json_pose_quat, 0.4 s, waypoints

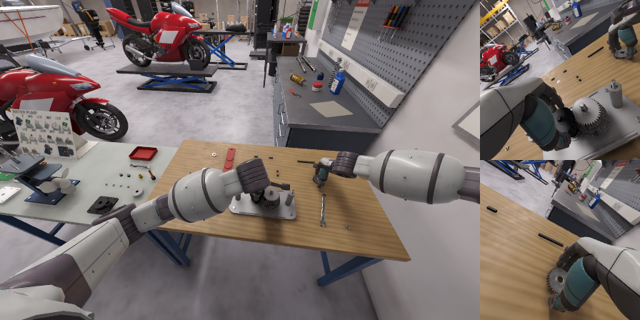R 735 -337 20, 0 -1 -100, 98 -21 0, 66, tips 21 15 153, 34 101 155, 9 100 155. L 567 -12 102, 0 0 -100, -100 -1 0, 57, tips 21 -17 153, 34 -95 155, 9 -94 155. Base. Camera 157 10 670, 71 9 -70, 12 -99 0
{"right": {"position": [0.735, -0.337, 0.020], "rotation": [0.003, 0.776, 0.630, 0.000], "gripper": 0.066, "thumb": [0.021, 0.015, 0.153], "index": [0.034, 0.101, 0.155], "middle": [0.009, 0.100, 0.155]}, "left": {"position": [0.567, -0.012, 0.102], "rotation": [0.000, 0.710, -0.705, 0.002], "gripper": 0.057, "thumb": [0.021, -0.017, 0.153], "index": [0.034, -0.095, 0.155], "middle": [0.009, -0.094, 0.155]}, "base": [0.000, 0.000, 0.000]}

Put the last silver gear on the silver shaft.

{"right": {"position": [0.734, -0.337, 0.018], "rotation": [0.003, 0.776, 0.631, -0.001], "gripper": 0.042, "thumb": [0.021, 0.021, 0.153], "index": [0.034, 0.095, 0.155], "middle": [0.009, 0.093, 0.155]}, "left": {"rotation": [0.001, 0.710, -0.705, 0.002], "gripper": 0.061, "thumb": [0.021, -0.015, 0.153], "index": [0.034, -0.097, 0.155], "middle": [0.009, -0.096, 0.155]}}
